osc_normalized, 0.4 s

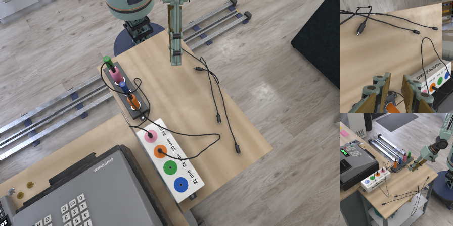R 702 -124 163, 51 -32 -80, 74 -30 60, 27. Camera 1031 -327 705, -30 14 -94, 54 84 -4

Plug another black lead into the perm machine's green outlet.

[-0.004, 0.221, 0.010, 0.416, 0.117, -0.125, 0.70]
